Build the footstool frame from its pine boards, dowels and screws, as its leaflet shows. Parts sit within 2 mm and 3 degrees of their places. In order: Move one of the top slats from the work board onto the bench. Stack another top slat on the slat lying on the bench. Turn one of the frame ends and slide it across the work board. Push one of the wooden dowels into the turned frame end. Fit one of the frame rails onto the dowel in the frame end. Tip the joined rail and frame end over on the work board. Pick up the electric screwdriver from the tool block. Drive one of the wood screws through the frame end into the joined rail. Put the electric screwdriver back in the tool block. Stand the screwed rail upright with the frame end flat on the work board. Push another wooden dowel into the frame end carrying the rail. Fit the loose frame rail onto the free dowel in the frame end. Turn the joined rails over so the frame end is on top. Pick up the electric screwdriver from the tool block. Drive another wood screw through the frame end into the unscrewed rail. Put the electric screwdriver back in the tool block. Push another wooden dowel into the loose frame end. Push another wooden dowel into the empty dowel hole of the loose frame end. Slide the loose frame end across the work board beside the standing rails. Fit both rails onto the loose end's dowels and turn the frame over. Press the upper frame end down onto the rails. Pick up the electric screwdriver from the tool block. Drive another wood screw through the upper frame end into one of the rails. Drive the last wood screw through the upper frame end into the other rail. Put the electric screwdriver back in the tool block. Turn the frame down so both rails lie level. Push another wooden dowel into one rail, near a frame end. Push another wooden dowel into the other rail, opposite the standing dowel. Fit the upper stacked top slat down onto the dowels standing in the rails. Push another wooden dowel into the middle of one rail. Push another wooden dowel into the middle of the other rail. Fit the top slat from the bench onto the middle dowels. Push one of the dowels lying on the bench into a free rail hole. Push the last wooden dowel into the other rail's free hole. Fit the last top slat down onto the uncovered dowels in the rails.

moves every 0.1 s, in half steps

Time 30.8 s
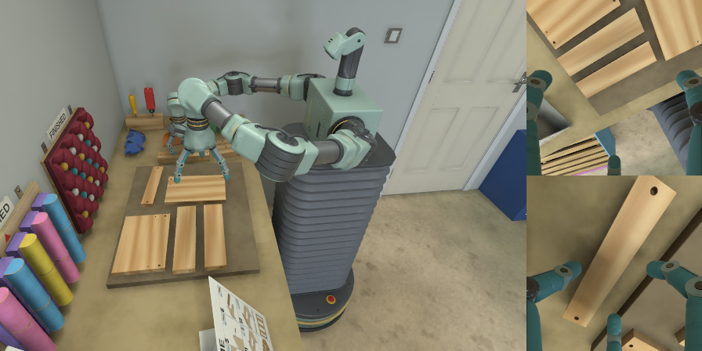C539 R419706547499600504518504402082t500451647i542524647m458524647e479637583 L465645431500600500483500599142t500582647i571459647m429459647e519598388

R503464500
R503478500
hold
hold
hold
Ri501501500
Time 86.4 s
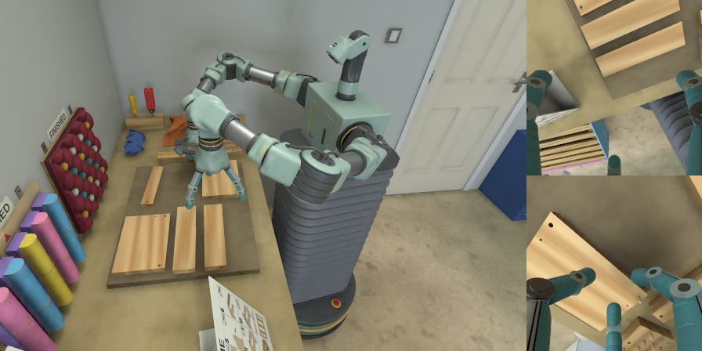C539 R445691507500600500459500591054t500464647i530517647m470517647e472614570 L477644407500600500470500595142t500582647i571459647m429459647e536597370

R529480407500452500500t500474500i524514500m476514500 L527482502
R533478393501450502500 L531480504
R534480390501450502500t500491500 L534476501
R534480387500450500500 L539472505
R534484390500450500500 L542470505
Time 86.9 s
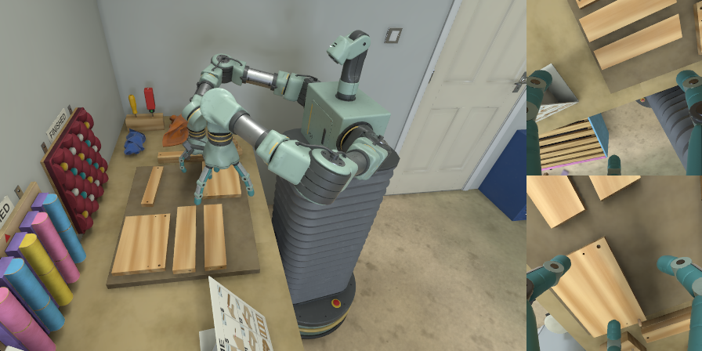C539 R452687484500600501428500570106t500438647i553531647m447530647e468611551 L483640408500600500470500595142t500582647i571459647m429459647e540595368

R535484389498450501500 L545468508
R535486389498452501500 L546468507
R534490387497452500500 L548468506
R533494389500452500500 L548468506
R534498390500450500500 L546470507
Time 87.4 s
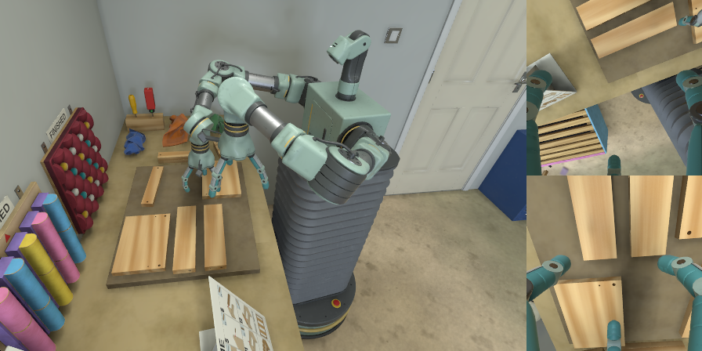C539 R459685459500600500408500538107t500438647i553531647m446531647e469609527 L493633409500600500470500595142t500582647i571459647m429459647e546592366

R534500390500450500500 L542470508
R533508393500448500500 L538472506
R533516399498450501500 L535474509
R527528414498454501500 L529478508
R523534432497460500500 L526482508
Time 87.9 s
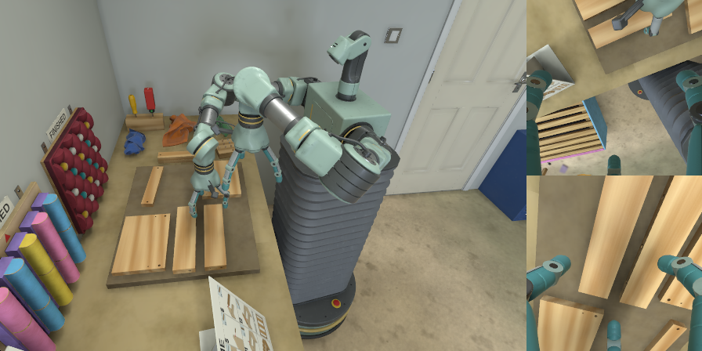C539 R466688435500600501400500501107t500438647i553531647m446531647e476612504 L501628409500600500470500595142t500582647i571459647m429459647e551589365

R516542455499468498500 L522484506
R509544473498476501500 L519486505
R504542489498486501500 L515488506
R503534498 L512490506
R502518503500498500500
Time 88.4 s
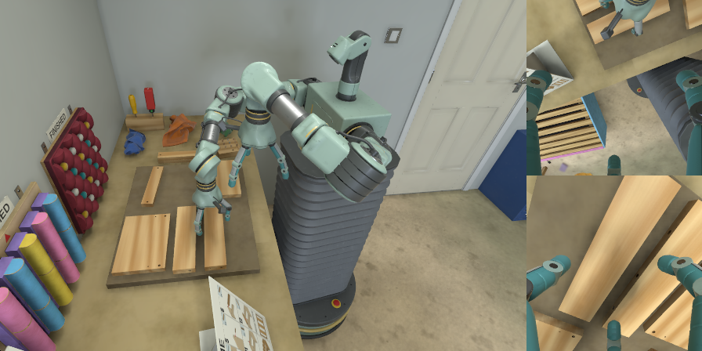C539 R467697428500600500401500484107t500438647i553531647m446531647e479620496 L505625410500600500470500595142t500582647i571459647m429459647e553587364

hold
hold
R502498503
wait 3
R501498504 L502496506
L503494508
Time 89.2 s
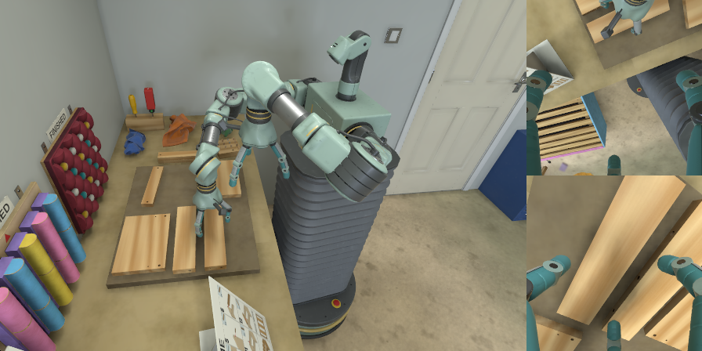C539 R468698428500600500401500483107t500438647i553531647m446531647e479621496 L505625410500600500470500595142t500582647i571459647m429459647e553587364

hold
hold
L502498503
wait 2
R501512504
R502530506
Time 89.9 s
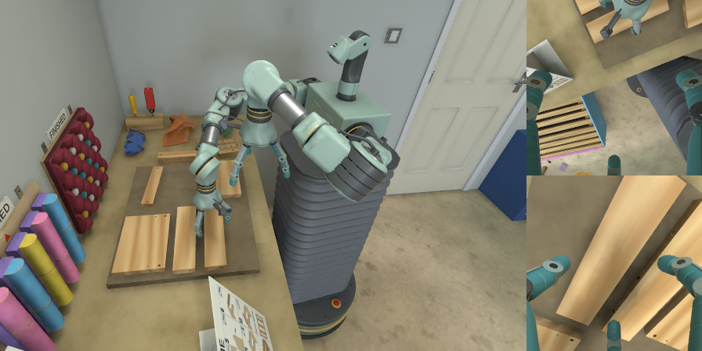C539 R467700429500600500401500483107t500438647i553531647m446531647e479621496 L505625410500600500470500595142t500582647i571459647m429459647e553587364

R502552506
R502564503498500501500
R502562503
R502552503
R502536503
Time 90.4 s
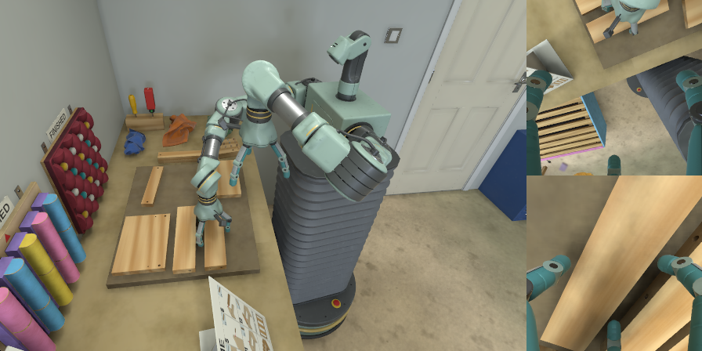C539 R467713429500600500401500483107t500438647i553531647m446531647e479629495 L505625410500600500470500595142t500582647i571459647m429459647e553587364

R502528503
hold
R502506503
hold
R502498503
